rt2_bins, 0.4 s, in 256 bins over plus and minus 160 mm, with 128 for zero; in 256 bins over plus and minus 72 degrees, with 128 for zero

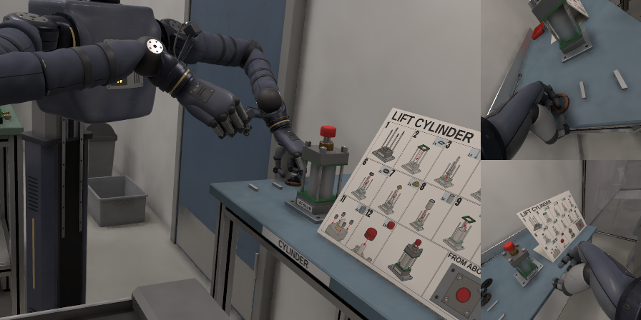R 494 -64 205, 12 70 -71, 99 -17 0, 11, tips 15 28 124, 15 65 125, 6 43 74, -10 40 66, -21 39 60. L 431 308 5, 0 0 -100, -99 17 0, 9, tips 17 -30 107, 18 -64 108, 6 -43 74, -10 -40 66, -21 -39 60. Base. Camera 1055 -956 427, -51 82 -26, 84 54 9

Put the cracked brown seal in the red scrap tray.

0 128 128 128 128 128 128 224 128 128 128 128 128 128 128 128 128 128 128 128 128 128 128 128 128 121 128 128 128 233 128 128 128 128 128 128 128 128 128 128 128 128 128 128 128 128 128 128
